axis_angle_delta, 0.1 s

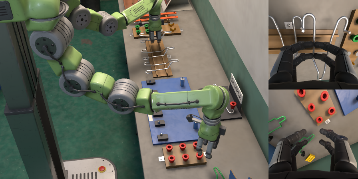R 581 -358 120, 0 0 -100, 58 82 0, 36, tips 18 -26 147, 18 26 147, -18 26 147, -18 -26 147. L 513 486 62, 0 9 -100, 1 100 9, 0, tips 18 9 131, 18 -7 131, -18 -7 131, -18 8 131. Base. Camera 261 -1222 1179, 5 76 -65, 99 -11 -4

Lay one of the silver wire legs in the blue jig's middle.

right position: 0.0 -0.1 0.0; rotation: 0.91 -0.41 0.03 0.1; gripper: 3.7; thumb: 0.0 0.0 0.0; index: 0.0 0.0 0.0; middle: 0.0 0.0 0.0; ring: 0.0 0.0 0.0
left position: 0.0 -4.7 1.5; rotation: -0.29 0.94 0.16 0.2; thumb: 0.0 -1.6 -1.3; index: 0.0 2.5 -2.1; middle: 0.0 2.4 -1.9; ring: 0.0 -2.6 -2.0
base: 0.0 0.0 0.0
